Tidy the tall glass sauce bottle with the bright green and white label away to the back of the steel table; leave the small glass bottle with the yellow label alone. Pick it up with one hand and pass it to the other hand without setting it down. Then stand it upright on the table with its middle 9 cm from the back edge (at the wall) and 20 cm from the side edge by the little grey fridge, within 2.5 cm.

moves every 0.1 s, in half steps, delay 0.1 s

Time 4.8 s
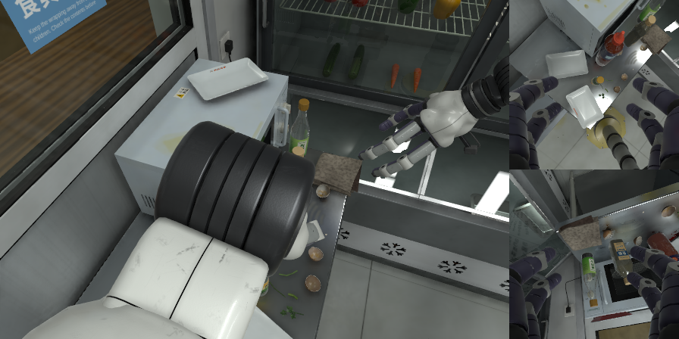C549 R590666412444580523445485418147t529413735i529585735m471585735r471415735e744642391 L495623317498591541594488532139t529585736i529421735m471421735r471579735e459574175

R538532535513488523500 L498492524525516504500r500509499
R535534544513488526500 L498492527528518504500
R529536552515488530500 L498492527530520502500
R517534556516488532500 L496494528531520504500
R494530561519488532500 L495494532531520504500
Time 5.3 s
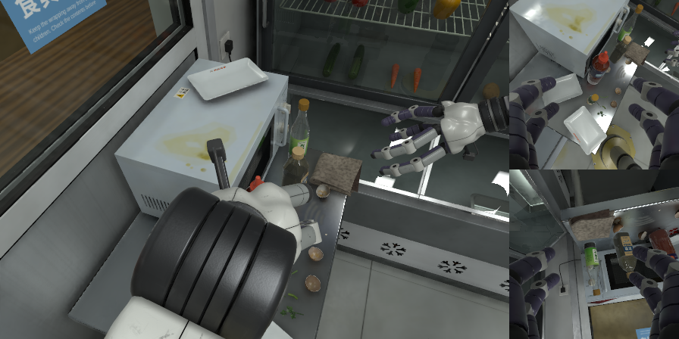C549 R599674423424561524460486410150t529412735i529588735m471588735r471413734e759678374 L495620325503579561598486513149t529588734i529413735m471413735r471588735e452582168

R470520561517488533500e505564462 L499492534532520502500e468550469
R452516556516488532500 L496492534534520504500
R440512553517488533500 L496494534534522504500
R432510547517490533500 L496492537532522502500
R421514544517490533500 L496492539532522502500
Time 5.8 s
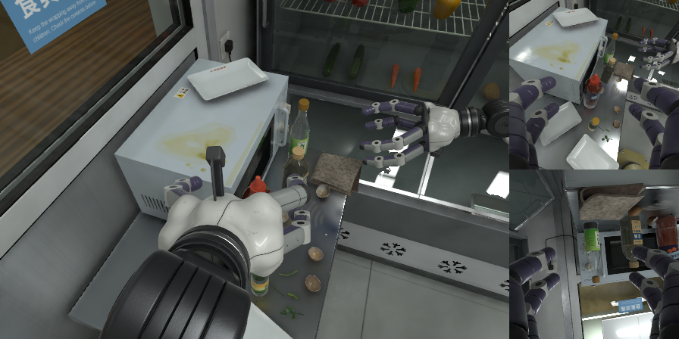C549 R587677438408534520477492403150t529412735i529588735m471588735r471412734e759695366 L495617335513560579599490492150t529588734i529413735m471413735r471588735e444594162

R410514535517490533500e458522528 L494492544534520504500
R411514525515492527500e461500537 L494492544532518502500
R423512520508496517500e466484540 L496492542530516502500
R444508514503502509500e475480532 L496492537524514502500
R472504505e490482518 L499494520
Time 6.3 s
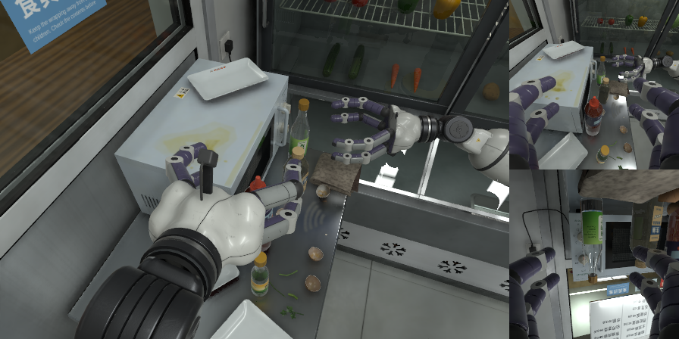C549 R565679445401511513487500401150t529412735i529588735m471588735r471412734e747698375 L494614347525540588596499473150t529588734i529413735m471413735r471588735e438611164

Re503486506
hold
hold
R499500501
Rt500505499i500499499m500499499r500503500 L500500500501500499500
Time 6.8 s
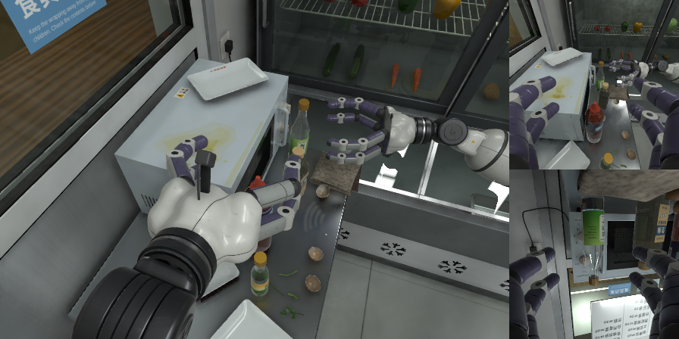C549 R563680446402510515485500401150t529412735i529588735m471588735r471412734e746696377 L494613348527537589596500471150t529588734i529413735m471413735r471588735e437615165

R481500504t500515499i500489499m500489499r500513500
R459502509t500513500i500489500m500489500
R444500511t500507500i500487500m500487500r500513500e469458543
R443500510t500502500i500487500m500487500r500513500e466456543
R446500510500500500500t500502500i500488500m500488500r500512500e465466538
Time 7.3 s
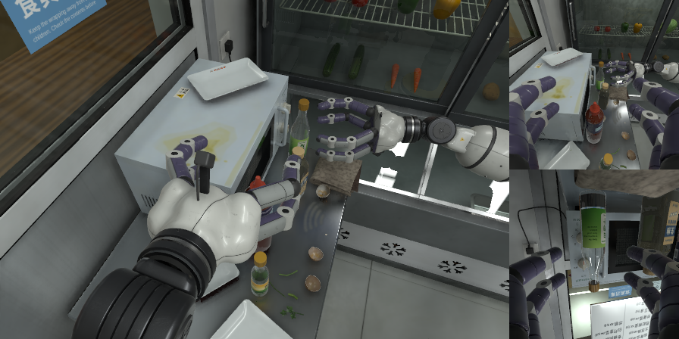C549 R554680447402510514486500401123t529426734i529574734m471574734r471427734e742692383 L494613348527536589596500471150t529588734i529413735m471413735r471588735e437615165

R447502511t500505500i500488500m500488500r500512500e458490531
R447502511t500508500i500488500m500488500r500512500e454504527
R456500506t500511500i500488500m500488500r500512500e461504520
R470500503t500512500i500488500m500488500r500512500e475498515
R489500502t500512500i500488500m500488500r500512500e488494508
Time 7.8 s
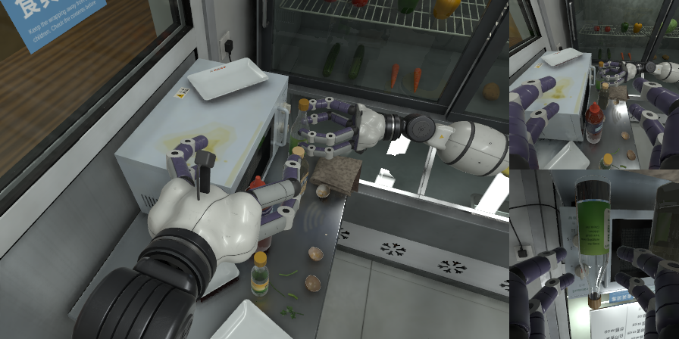C549 R541680450401510514486500401093t529437734i529555734m471555734r471447734e731691391 L494613348527536589596500471150t529588734i529413735m471413735r471588735e437615165

Rt500512500i500488500m500488500r500512500e497496503
R500500500t500512500i500488500m500488500r500512500
Rt500512500i500488500m500488500r500510500
Rt500512500i500501500m500495500r500505500
Rt500506500i500503500m500495500r500503500
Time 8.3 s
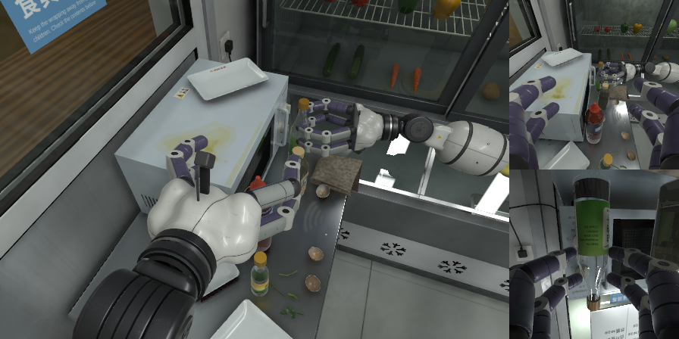C549 R540680450402510514486500401057t529456735i529539735m471537734r471464734e729690392 L494613348527536589596500471150t529588734i529413735m471413735r471588735e437615165

Rt500504498i500489497m500493498r500508498
Rt500509496i500472492m500481493r500519493
Rt500518494i500462487m500472489r500529489
Rt500521494m500477491
R500500500m500479492
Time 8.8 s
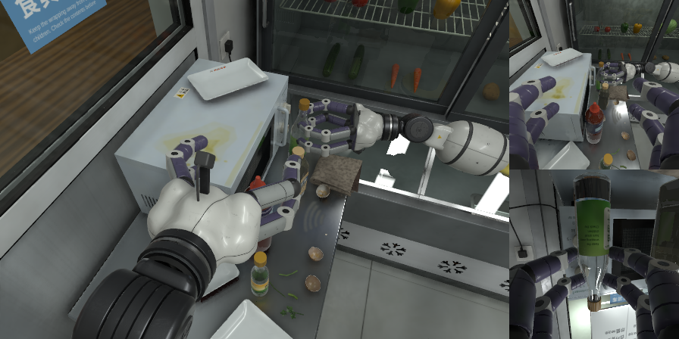C549 R540680450402510514486500401054t529459734i529538734m471528732r471471732e729690392 L494613348527536589596500471150t529588734i529413735m471413735r471588735e437615165

Ri500466488
hold
R504488499
R513470499
R523440498
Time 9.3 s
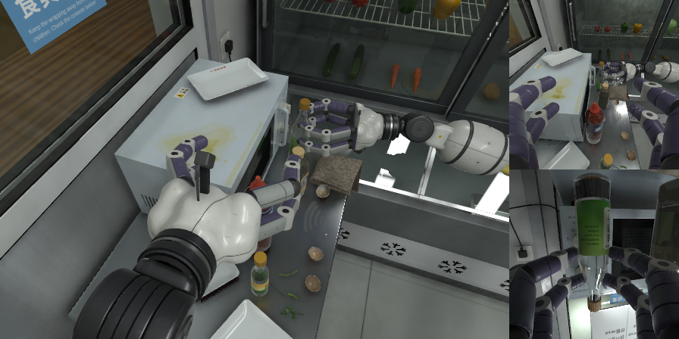C549 R540679450402510514486500401054t529459734i529538734m471528732r471471732e730689392 L494613348527536589596500471150t529588734i529413735m471413735r471588735e437615165

R528422495
R530404491501492499500
R529398487501484499500e497498503
R523394481500478500500
R512394472500474500500
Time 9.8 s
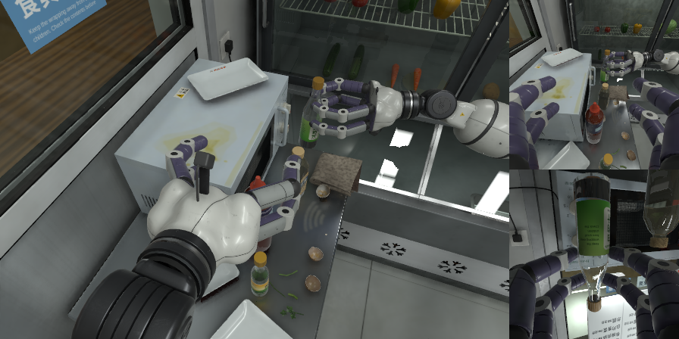C549 R548657447401511508492500400054t529459734i529538734m471528732r471471732e735679393 L494613348527536589596500471150t529588734i529413735m471413735r471588735e437615165

R498398460500472503500e434538523
R489412456500474503500e409560525
R479424454500474503500e396560526
R472426450501472504500e377554527
R465430442500470503500e362550525
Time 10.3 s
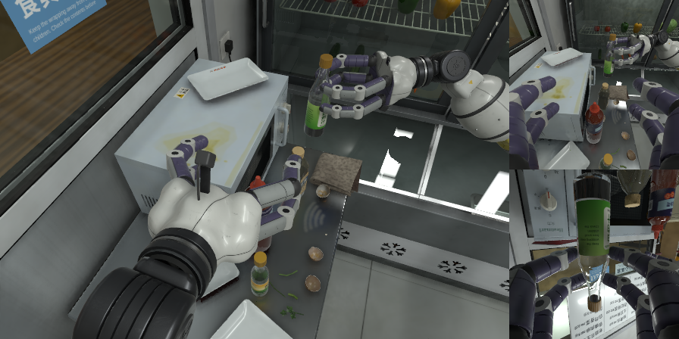C549 R547633436402512485515500401054t529459734i529538734m471528732r471471732e718686399 L494613348527536589596500471150t529588734i529413735m471413735r471588735e437615165

R455434438500468503500e360528527
R448440433500468503500e375500527
R443438425500466503500e375486524
R439444423499466501500
R435444422499464501500m500480493
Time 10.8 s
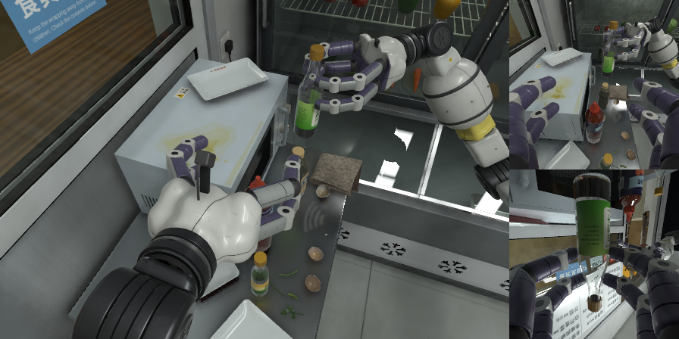C549 R535617417410511457543500410054t529459734i529538734m471528732r471471732e685690406 L494613348527537589596500471150t529588734i529413735m471413735r471588735e437615165

R436448423500466503500
R437450424500468503500
R439450423499472501500
R436448420500472500500
R436448420501474501500e386454486
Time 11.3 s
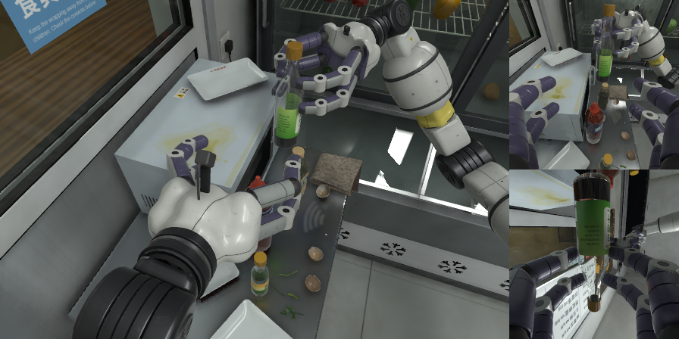C549 R519604396428511432569500427054t529459734i529538734m471528732r471471732e653680409 L494613348527537589596500471150t529588734i529413735m471413735r471588735e437615165

R439450423501478501500e392456481
R442452426499480501500e403458479
R452458438499486501500
R462468448499490501500
R478480471500496500500
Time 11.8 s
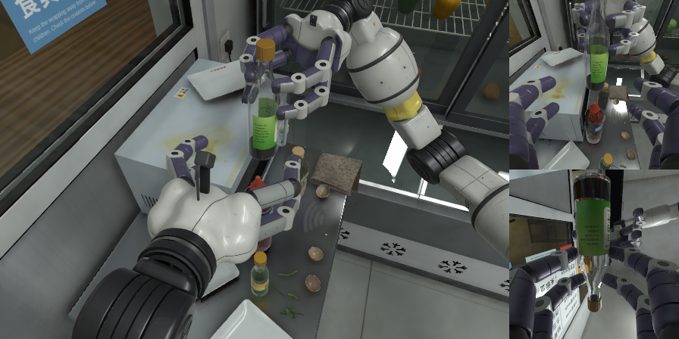C549 R504592376443511418582500443054t529459734i529538734m471528732r471471732e625668404 L494613348527536589596500471150t529588734i529413735m471413735r471588735e437615165

hold
R501498501
hold
L500500500t500491500i500502500m500502500r500496500
R500498500499500501500 L506500519t500482500i500511500m500511500r500488500
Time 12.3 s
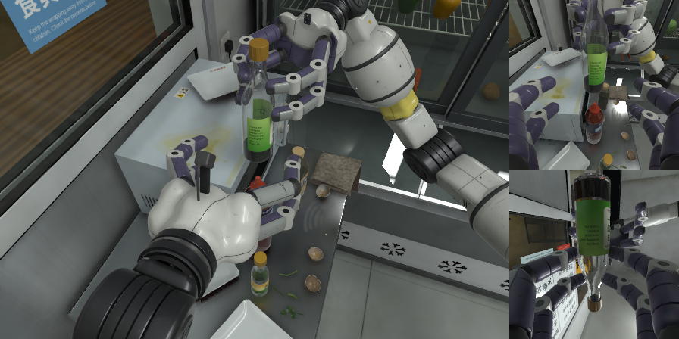C549 R503590374444511418583500444054t529459734i529538734m471528732r471471732e622665403 L494613348527536589596500471149t529587734i529413735m471413735r471588734e437615165

R501498501 L513500543t500486500r500488500
L519504564t500495500i500511500m500511500r500488500
L522502570i500511500m500511500r500488500e518484566
L522500567t500499500i500511500m500511500r500488500
L518498560t500496500i500511500m500511500r500488500
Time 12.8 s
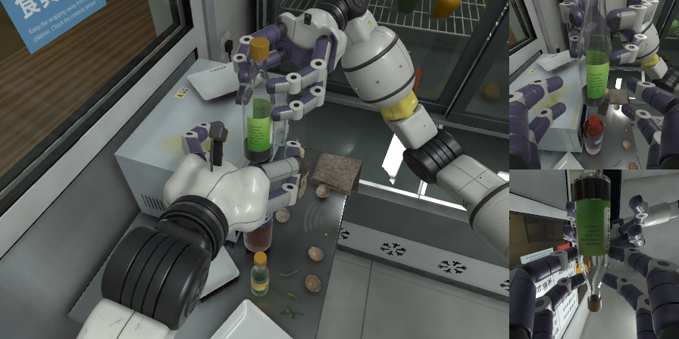C549 R503590374444510418583500444054t529459734i529538734m471528732r471471732e622666403 L499614362528537589595499470118t529573735i529429735m471429735r471569734e440614177

L511502541t500491500i500512500m500512500r500488500
R500500500500500500500 L506500524t500489500i500512500m500512500r500488500
L501498510t500488500i500512500m500512500r500488500
Lt500488500i500512500m500512500r500488500
L500500500t500488500i500513500m500513500r500488500
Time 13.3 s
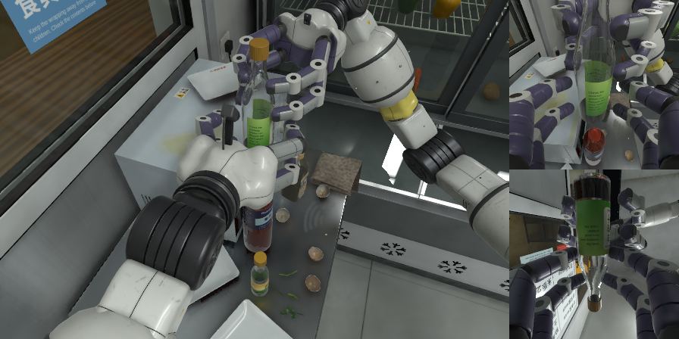C549 R503590374444510418583500444054t529459734i529538734m471528732r471471732e622666403 L501613370527537589596500471086t529558735i529447735m471447735r471551735e443613186

Lt500488500i500513500m500513500r500488500
Lt500488500i500513500m500513500r500489500
R500498500 Lt500488500i500506500m500500499r500495500
Lt500500499i500503499m500504499
Rt500521493i500465487r500524491 Lt500497498i500512496m500514496r500488496
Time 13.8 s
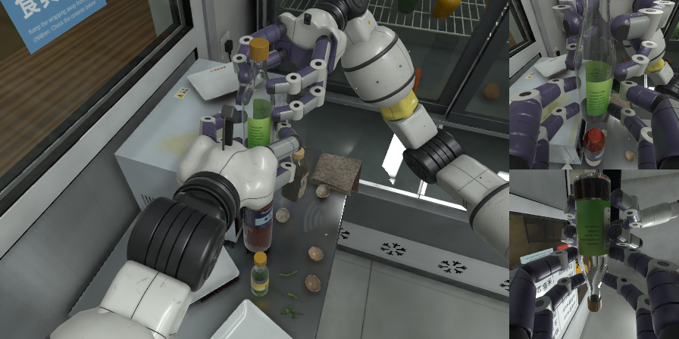C549 R503590374444511418583500444054t530459734i529538734m471528732r471471732e622666403 L501614370527536589596500471054t529540735i529460736m471458735r471539735e443612186

Lt500489495i500526491m500527492r500476492
Lt500480494i500534488m500535488r500466488
Rt500517495i500471491m500483495r500521493 Lt500482495
R503500506t500507498i500487497m500493498r500509497 Lm500533489
R507498513t500499500i500501500m500501500r500499500
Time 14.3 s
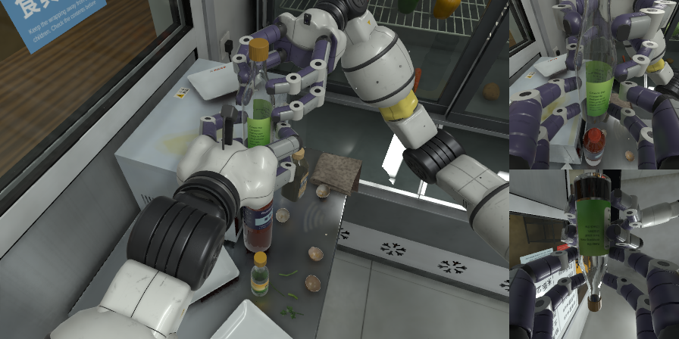C549 R503590374444510418583500444054t530459734i529539734m471528732r471471732e622666403 L501614370527537589596499471051t529539733i529462734m471461734r471538734e443612186

R512498522t500497500i500502500m500502500r500497500
R519496532t500495500i500504499m500504499r500495500
R526498539t500486500i500514499m500521501r500479501 L489500491
R530498543t500475501i500525500m500533502r500468502 L472506485
R535498552i500523500m500531502r500470501 L451512474500496500500
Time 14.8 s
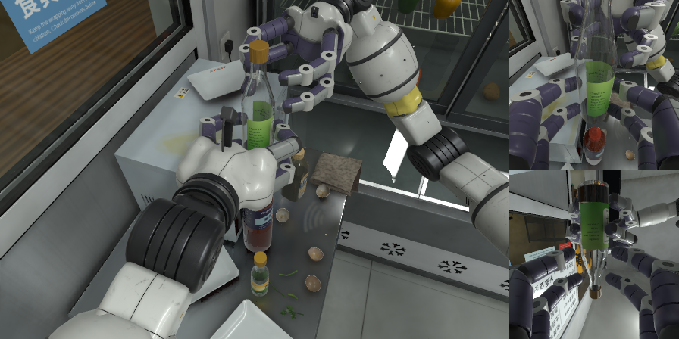C549 R508589381444510418583500444076t530448734i529549734m471542733r471457733e624664404 L500614369527537589596500472050t529539733i529463734m471461734r471539734e443613185

R539496562t500490500 L440518468500494500500
R547494571t500498500i500505500r500492500 L430522461500492500500e482512440
R549494572501498499500m500503500 L421528456500488500500
R546494569 L410530453500486500500
R538494558 L411536455500486500500
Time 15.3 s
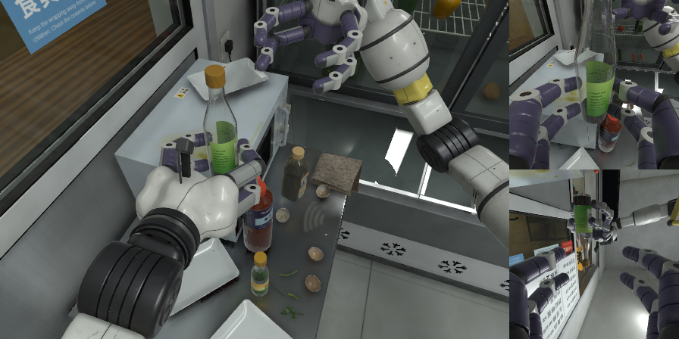C549 R519588399445510417583500444110t530432734i529568734m471567734r471433734e630659407 L481620359519536591598500480050t529539733i529463734m471461734r471539734e438616173

R531496548 L409542459500482500500
R528498542 L411548460497482500500
R518496525 L416554466497482500500e494508453
L415560470499480501500
L423566476500480500500
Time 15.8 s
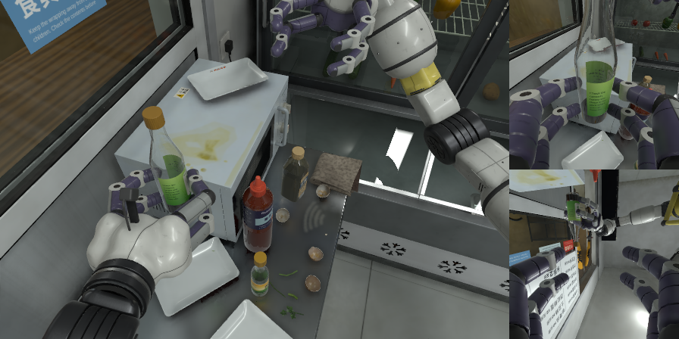C549 R527587409445510417583500444110t530432734i529568734m471567734r471433734e633652408 L456633350504536593600500495050t529539733i529463734m471461734r471539734e435621157

R499500499 L426574482499480499500
L430580492499480501500
L438584501499480501500
L446590507500480500500
L451596513500480500500e495566524
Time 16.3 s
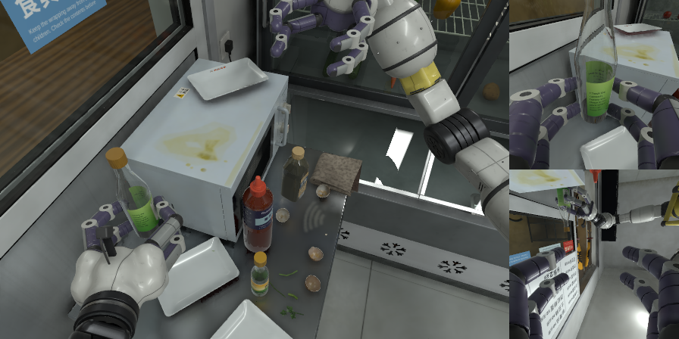C549 R527588409445511417583500445110t530432734i529568734m471567734r471433734e633652408 L437654347488536592599500513050t529539733i529463734m471461734r471539734e433632152

Re496502498 L456598517500480500500e496568525
L457598521499482501500
L457596521501484501500
L461598517501486501500
L468598513501490501500e505570520
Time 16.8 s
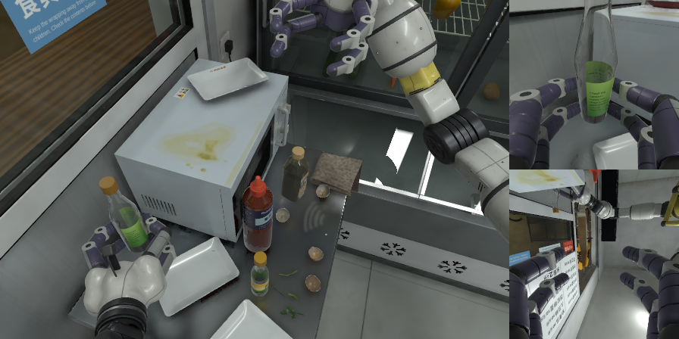C549 R527587409445511417583500445110t530432734i529568734m471567734r471433734e632652408 L424680352475537590596500527050t529539733i529463734m471461734r471539734e432649158

L481586509501494501500
L491572503
L499560501
L501544501
L503530500
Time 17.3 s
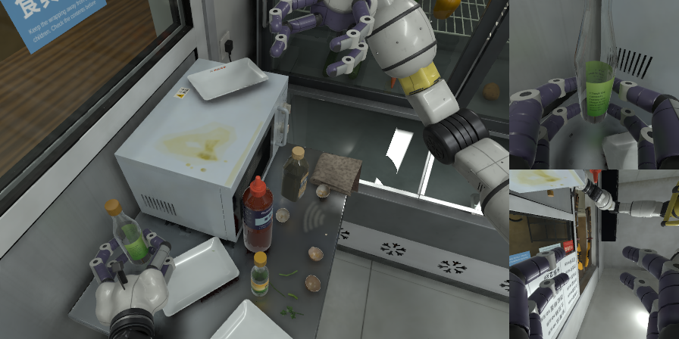C549 R526588409445511417583500445110t530432734i529568734m471567734r471433734e632652408 L420701353472536589595500531050t529539733i529463734m471461734r471539734e434665161

L501516499
hold
hold
Lt500485496i500527491m500528491r500471490
Lt500494498i500511497m500512497r500487497
